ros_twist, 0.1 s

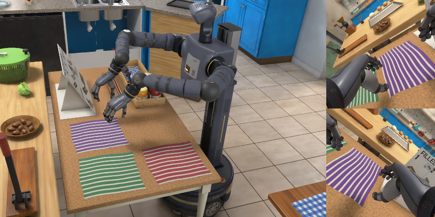R 633 -6 145, 1 10 -100, 100 -7 1, 56, tips 15 11 125, 21 82 126, 4 82 125, -13 83 122, -27 85 109. L 647 177 143, -1 -10 -99, -100 7 0, 56, tips 15 -12 125, 21 -82 125, 4 -83 126, -13 -83 122, -27 -85 109. Base. Camera 1146 1465 1035, -43 -74 -52, -88 48 5

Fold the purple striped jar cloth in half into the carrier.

right_twist: {linear: {x: 0.097, y: 0.006, z: -0.131}, angular: {x: 0.02, y: -0.09, z: -0.03}}
right_gripper: {position: 0.056}
right_thumb: {thumb_x: 0.000, thumb_y: 0.000, thumb_z: 0.000}
right_index: {index_x: 0.000, index_y: 0.000, index_z: 0.000}
right_middle: {middle_x: 0.000, middle_y: 0.000, middle_z: 0.000}
right_ring: {ring_x: 0.000, ring_y: 0.000, ring_z: 0.000}
right_little: {little_x: 0.000, little_y: 0.000, little_z: 0.000}
left_twist: {linear: {x: 0.106, y: 0.009, z: -0.131}, angular: {x: 0.03, y: -0.11, z: -0.01}}
left_gripper: {position: 0.056}
left_thumb: {thumb_x: 0.000, thumb_y: 0.000, thumb_z: 0.000}
left_index: {index_x: 0.000, index_y: 0.000, index_z: 0.000}
left_middle: {middle_x: 0.000, middle_y: 0.000, middle_z: 0.000}
left_ring: {ring_x: 0.000, ring_y: 0.000, ring_z: 0.000}
left_little: {little_x: 0.000, little_y: 0.000, little_z: 0.000}
cmd_vel: {linear: {x: 0.000, y: 0.000}, angular: {z: 0.00}}
